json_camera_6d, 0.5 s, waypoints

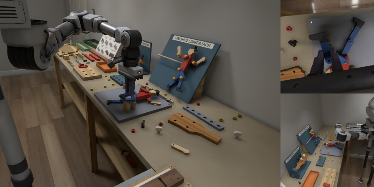R -46 -7 791, -5 90 43, -65 -36 67, 17. Base. Camera 440, 5 -90 -43
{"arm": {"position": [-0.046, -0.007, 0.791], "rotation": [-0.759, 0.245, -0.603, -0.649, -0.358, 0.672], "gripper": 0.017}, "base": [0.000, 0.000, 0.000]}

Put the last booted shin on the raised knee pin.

{"arm": {"position": [-0.047, 0.006, 0.798], "rotation": [-0.760, 0.244, -0.603, -0.648, -0.358, 0.672], "gripper": 0.000}, "base": [0.000, 0.000, 0.000]}
